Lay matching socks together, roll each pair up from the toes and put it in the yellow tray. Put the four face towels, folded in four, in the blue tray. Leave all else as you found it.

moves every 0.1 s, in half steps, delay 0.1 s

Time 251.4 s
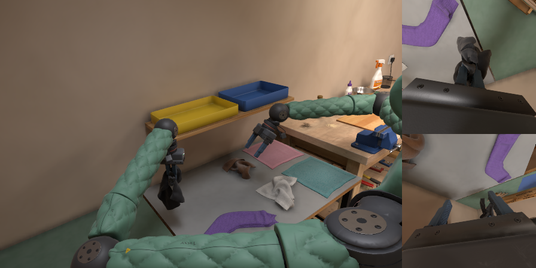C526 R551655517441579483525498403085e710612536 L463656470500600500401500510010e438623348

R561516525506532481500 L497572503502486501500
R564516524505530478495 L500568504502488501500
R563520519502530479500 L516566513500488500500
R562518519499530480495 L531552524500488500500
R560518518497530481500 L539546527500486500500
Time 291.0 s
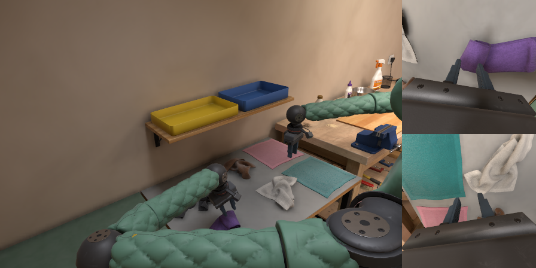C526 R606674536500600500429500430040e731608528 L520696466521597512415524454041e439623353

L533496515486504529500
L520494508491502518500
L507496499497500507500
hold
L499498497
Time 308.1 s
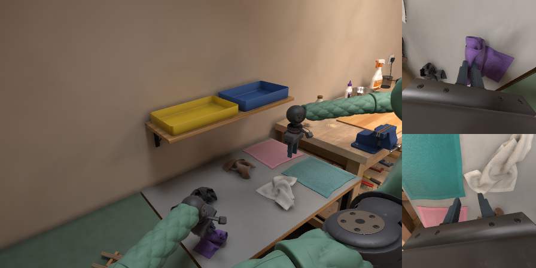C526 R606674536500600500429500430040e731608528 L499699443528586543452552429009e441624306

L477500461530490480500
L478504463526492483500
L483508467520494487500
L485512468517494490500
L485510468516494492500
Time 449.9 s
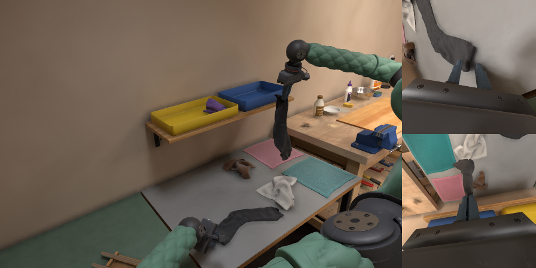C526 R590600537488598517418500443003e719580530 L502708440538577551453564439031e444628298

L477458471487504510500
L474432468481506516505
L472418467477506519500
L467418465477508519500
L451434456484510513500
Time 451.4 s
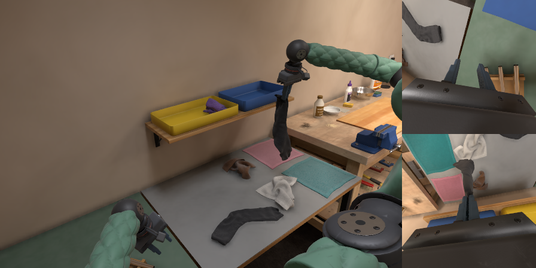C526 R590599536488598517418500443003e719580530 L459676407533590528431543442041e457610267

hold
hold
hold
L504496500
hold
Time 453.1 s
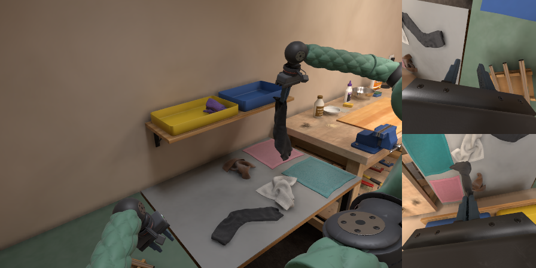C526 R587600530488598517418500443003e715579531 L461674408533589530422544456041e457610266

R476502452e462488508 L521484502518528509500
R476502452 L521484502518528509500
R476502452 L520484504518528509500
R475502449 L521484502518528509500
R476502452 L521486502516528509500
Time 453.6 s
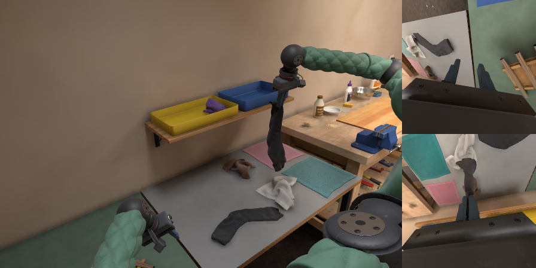C526 R579601517488598517418500443003e706575533 L466671408534587536410541484041e459609263

R476502452 L521484502516528509500
R476502452 L521484502518528509500
R476500453e455486505 L519484501518526509500
R476500452e455482503 L521484502518526509500
R477502450 L522484500518528509500
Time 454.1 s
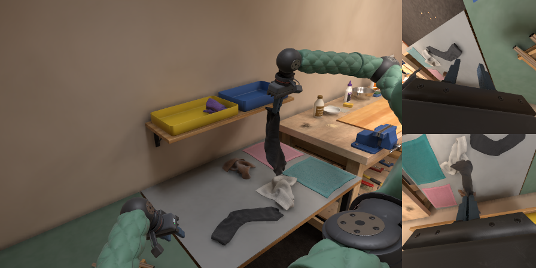C526 R572602504488598517418500443003e696572534 L470668409537584540407534514041e460608261

R479504455 L522484500516526509500
R487500473 L513488501509516506500
R497498490 L506494502503506503500
hold
hold
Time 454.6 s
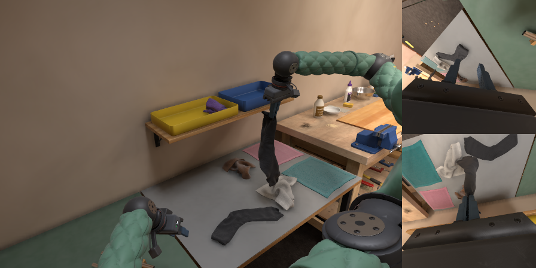C526 R567603496488598517418500443003e689569534 L474665409539582543409526533041e461608260

hold
hold
hold
hold
L503496499
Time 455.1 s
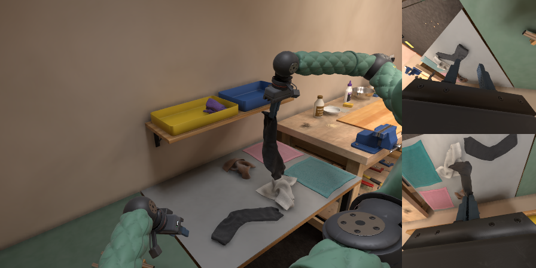C526 R567603496488598517418500443003e689569535 L474665409539582543409526533041e461608260

hold
hold
hold
hold
hold
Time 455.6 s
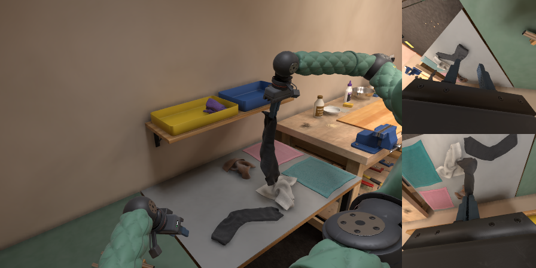C526 R567603496488598517418500443003e689569534 L474665409539582543409526533041e461608260

L503498499
hold
hold
L503496499
hold
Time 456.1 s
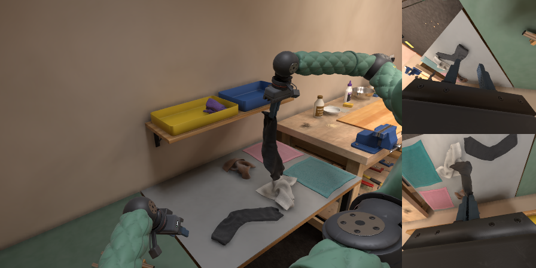C526 R567603496488598517418500443003e689569534 L474665409539582543409526533041e461608260

hold
hold
hold
hold
hold
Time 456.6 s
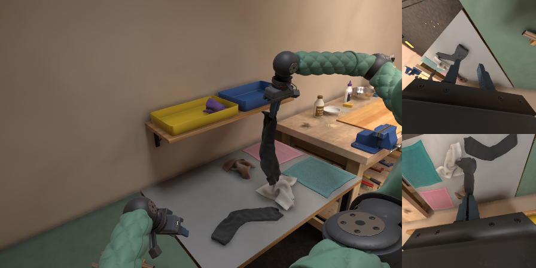C526 R567603496488598517418500443003e689569534 L474665409539582543409526533041e461608260

hold
hold
hold
hold
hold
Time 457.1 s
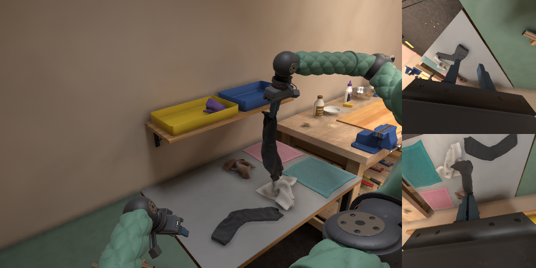C526 R567603496488598517418500443003e689569534 L474665409539582543409526533041e461608260

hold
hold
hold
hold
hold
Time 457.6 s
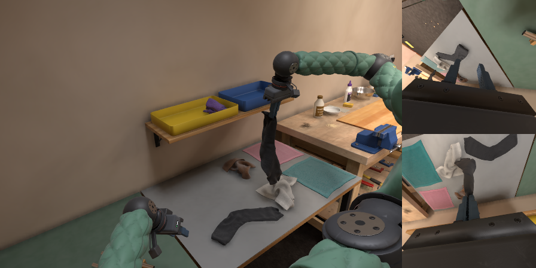C526 R567603496488598517418500443003e689569534 L474665409539582543409526533041e461608260

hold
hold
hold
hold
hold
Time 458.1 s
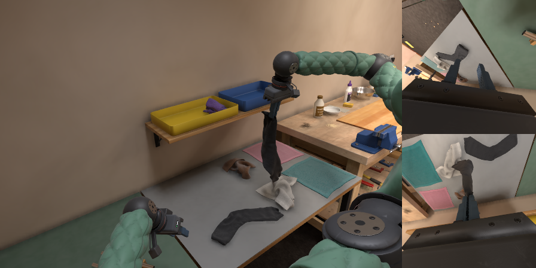C526 R567603496488598517418500443003e689569535 L474665409539582543409526533041e461608260

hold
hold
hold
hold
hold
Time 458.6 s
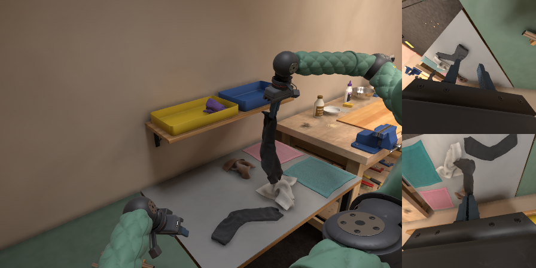C526 R567603496488598517418500443003e689569534 L474665409539582543409526533041e461608260

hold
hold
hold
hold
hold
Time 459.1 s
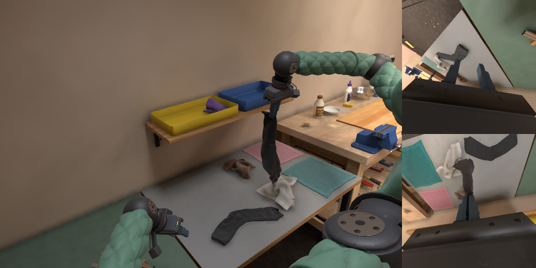C526 R567603496488598517418500443003e689569534 L474665409539582543409526533041e461608260

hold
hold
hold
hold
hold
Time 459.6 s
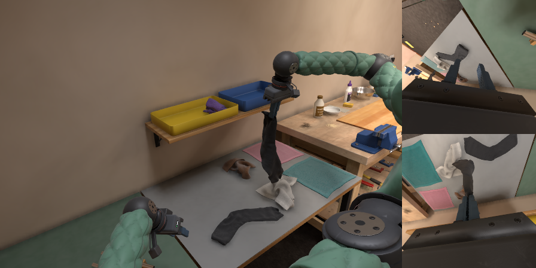C526 R567603496488598517418500443003e689569534 L474665409539582543409526533041e461608260

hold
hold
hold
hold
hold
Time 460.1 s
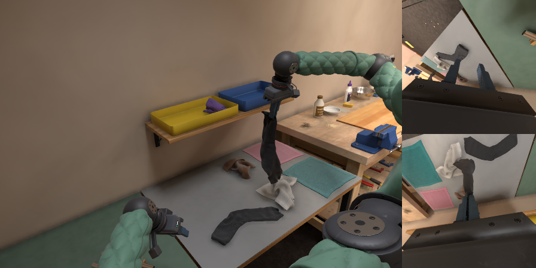C526 R567603496488598517418500443003e689569535 L474665409539582543409526533041e461608260

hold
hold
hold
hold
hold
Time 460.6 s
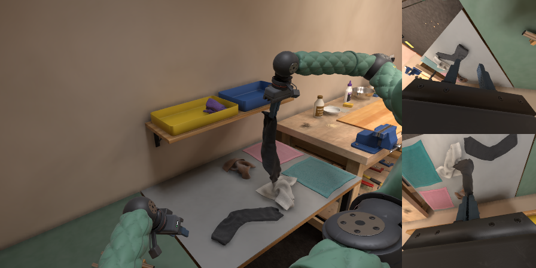C526 R567603496488598517418500443003e689569534 L474665409539582543409526533041e461608260

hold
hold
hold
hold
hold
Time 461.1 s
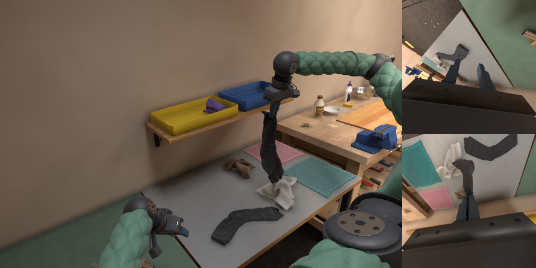C526 R567603496488598517418500443003e689569534 L474665409539582543409526533041e461608260

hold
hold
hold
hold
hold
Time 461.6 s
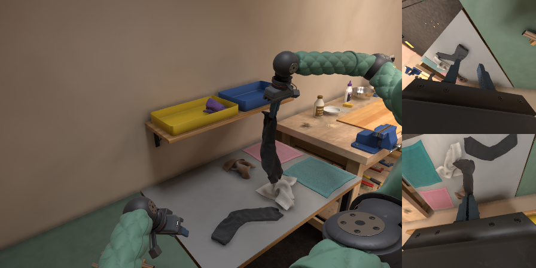C526 R567603496488598517418500443003e689569534 L474665409539582543409526533041e461608260

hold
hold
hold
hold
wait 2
R504504495499512502500
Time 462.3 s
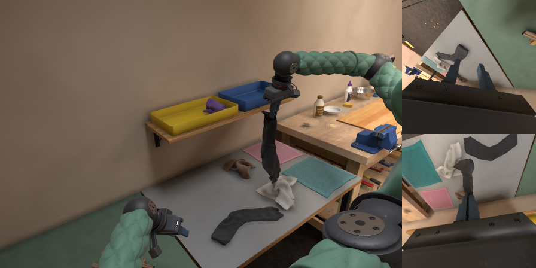C526 R567603496488598517418500443003e689569535 L474665409539582543409526533041e461608260

R505512493497524503500
R505514493497530503500
R505514493494530504500
R506514491494530504500
R506514491496528505500
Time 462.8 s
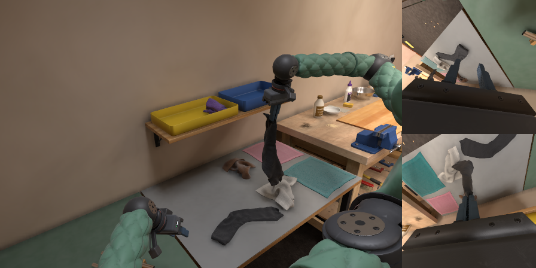C526 R567606495489598516409497460003e688570535 L474665409539582543409526533041e461608260

R505514493497528503500
R505514493495530502500e491498501
R505514493495530502500
R505514493496528505500
R505514493496528505500
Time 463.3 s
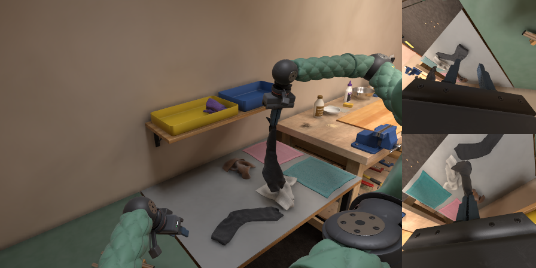C526 R568611493491598515401493486003e688569535 L474665409539582543409526533041e461608260

R505514493496528505500
R506514491497528503500
R506514491495528502500
R505514493495530502500
R505514493496530505500
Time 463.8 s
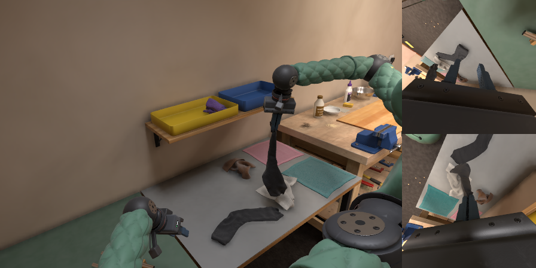C526 R568615491491599514401490512003e688571535 L474665409539582543409526533041e461608260

R505514493496528505500
R505512493497528503500e493500501
R505514493495530502500e491500501
R503514493497528503500e492506503
R505520493495522502500e492510503
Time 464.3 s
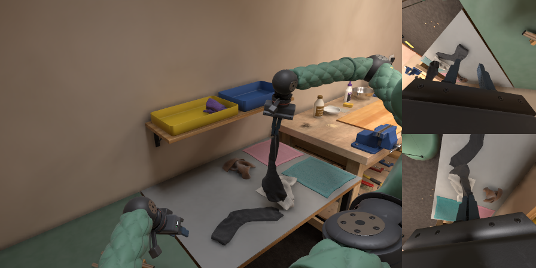C526 R568619489492599512408488538003e688571535 L474665409539582543409526533041e461608260

R504524495496518500500
R504526495496516500500
R504528495496516500500
R503526497497516501500
R503526497497514501500
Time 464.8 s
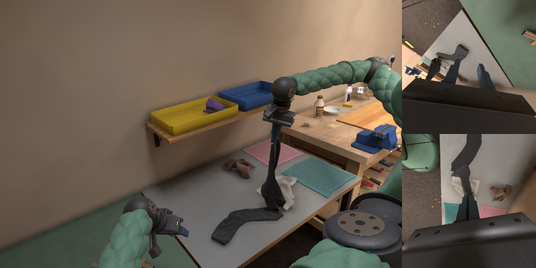C526 R569626488493599509417489554003e687573536 L474665409539582543409526533041e461608260

R504526495496514500500
R502526494496514498500
R487528490496508498500
R470530483496500498500
R461530480497496497500
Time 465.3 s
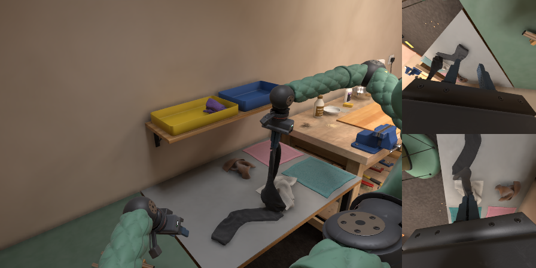C526 R567634487495600507423492564003e684577537 L474665409539582543409526533041e461608260

R459528479497494497500e436508504
R461528480496496498500
R463528480496494498500
R459532479496488498500
R454534479496482498500
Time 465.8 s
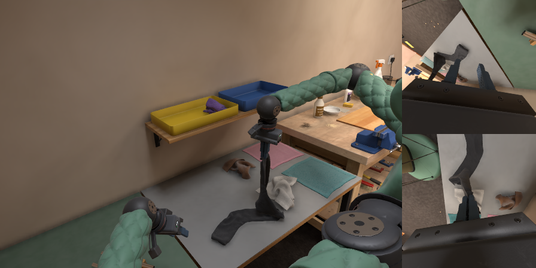C526 R556643482498600503420496560003e669580538 L474665409539582543409526533041e461608260

R451536476496480498500
R451536476498478499500
R451536476498478499500
R453536479498478499500e433524494
R458536476498476499500e434524493 Le493506508
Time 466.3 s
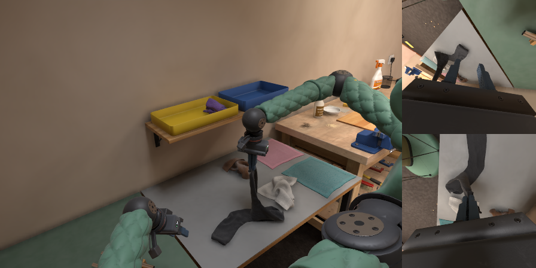C526 R543653476499600501411499545003e653586538 L474665409539582543409526533041e461608260

R467536476500474500500e443524492
R471536475502472501500
R469534476501472503500
R469534476499474502500
R469536475500472500500
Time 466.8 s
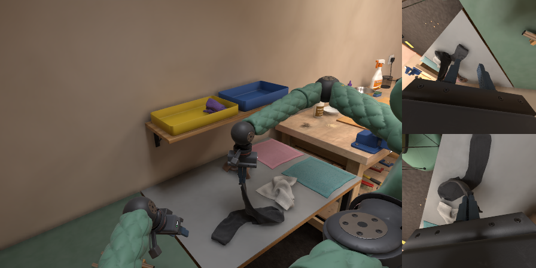C526 R532663470500600500403500523003e639591536 L474665409539582543409526533041e461608260

R469534475500472500500
R471534475500474500500
R473536472499472502500
R473538470499470502500e452528485
R477538467500468500500e447522481
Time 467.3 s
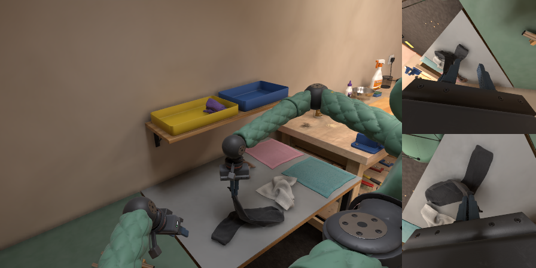C526 R524673463500600500400500497003e627598533 L474665409539582543409526533041e461608260

R477536467502468501500
R475538466501468503500
R475538466499468502500
R477538467500468500500
R478538465500468500500
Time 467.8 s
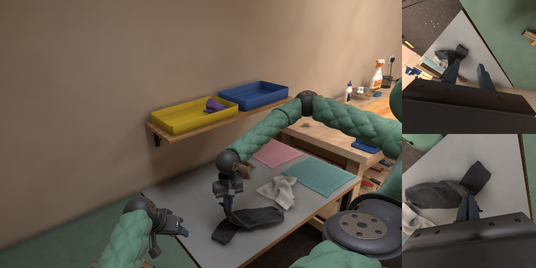C526 R516684455500600500405500468003e616604529 L474665409539582543409526533041e461609260

R481536466500470500500
R485538464500468500500
R485534464499468502500e460522477
R485536462499468502500
R485536464502468501500
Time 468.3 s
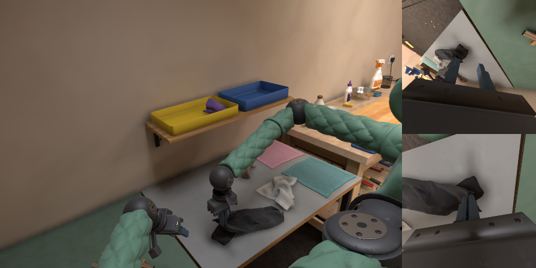C526 R510695445500600500419500442003e605611524 L474665409539582543409526533041e461609260

R485536464500468500500
R486532466500472500500
R489532469499474502500
R495518481499482502500
hold
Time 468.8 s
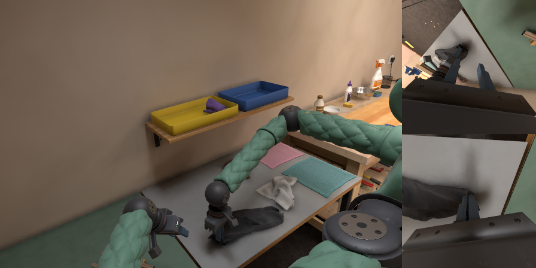C526 R506705436500600500437500422003e597616518 L474665409539582543409526533041e461609260

hold
hold
hold
hold
R498508499
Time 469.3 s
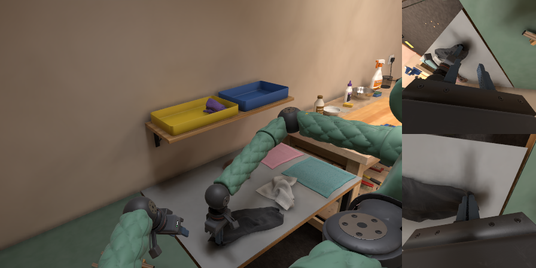C526 R506706436500600500440499420003e596617518 L474665409539582543409526533041e461609260

R498518499
R498524499
R498520499502500501510
R498514495502500501508
R497504490500500500519e482506486
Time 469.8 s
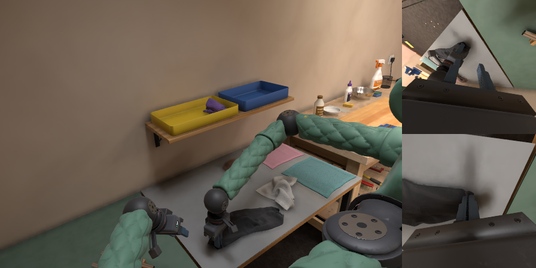C526 R505711436500600500440500420003e595620517 L474665409539582543409526533041e461609260

R496498490
R496496490500500500522
R496498490
R495494491500500500506
R498472495
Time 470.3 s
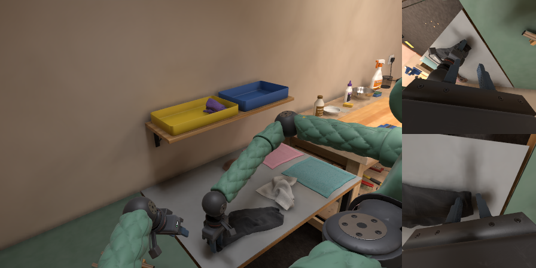C526 R503711433500600500440500420039e593620515 L474665409539582543409526533041e461609260

R501448498499500502507
R503436499
R507436503500502500507e501470503
R532452522499506497500e523472518
R559466541497510497508e552484536
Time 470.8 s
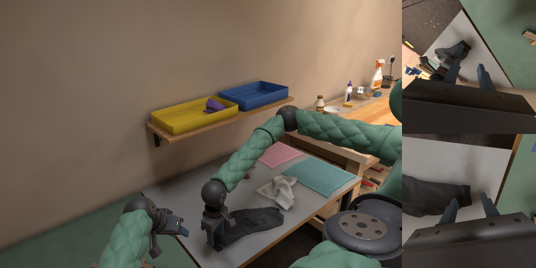C526 R503698433500600500439500421052e593614516 L474665409539582543409526533041e461609260

R572476551495514496500e570494546
R573476554495514496507e570492541
R574478552496514494500
R572474551496514494508
R574478552496514494500
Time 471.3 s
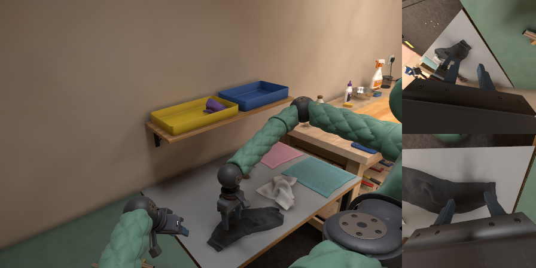C526 R522692447503600496430499429075e612609527 L474665409539582543409526533041e461609260

R574476552495514496507e582492533
R573476554495514496500e585488530 Le494498510
R573476554495514496508e586488528
R574478552494514493500 Le494508509
R567478547496514494500
